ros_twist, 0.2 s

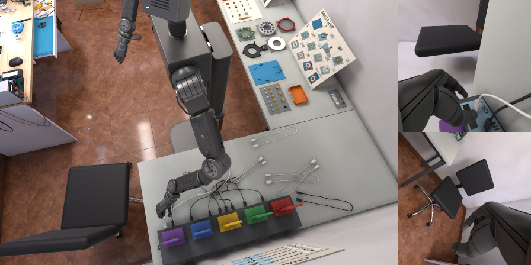R 337 -340 1039, 39 -18 -90, 42 91 0, 15, tips 13 20 105, 13 59 105, 6 37 62, -8 34 55, -18 33 50. L 349 555 855, 6 69 -72, -100 10 1, 16, tips 13 -19 105, 13 -59 106, 6 -36 62, -8 -34 55, -18 -32 49. Base. Camera 187 657 2103, -11 -36 -93, -95 32 -1

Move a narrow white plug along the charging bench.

right_twist: {linear: {x: 0.000, y: 0.000, z: 0.000}, angular: {x: 0.00, y: 0.00, z: 0.00}}
right_gripper: {position: 0.015}
right_thumb: {thumb_x: 0.000, thumb_y: 0.000, thumb_z: 0.000}
right_index: {index_x: 0.000, index_y: 0.000, index_z: 0.000}
right_middle: {middle_x: 0.000, middle_y: 0.000, middle_z: 0.000}
right_ring: {ring_x: 0.000, ring_y: 0.000, ring_z: 0.000}
right_little: {little_x: 0.000, little_y: 0.000, little_z: 0.000}
left_twist: {linear: {x: -0.207, y: -0.095, z: 0.075}, angular: {x: -0.49, y: 0.05, z: 0.00}}
left_gripper: {position: 0.015}
left_thumb: {thumb_x: 0.000, thumb_y: 0.000, thumb_z: 0.000}
left_index: {index_x: 0.000, index_y: 0.000, index_z: 0.000}
left_middle: {middle_x: 0.000, middle_y: 0.000, middle_z: 0.000}
left_ring: {ring_x: 0.000, ring_y: 0.000, ring_z: 0.000}
left_little: {little_x: 0.000, little_y: 0.000, little_z: 0.000}
cmd_vel: {linear: {x: 0.000, y: 0.000}, angular: {z: 0.00}}
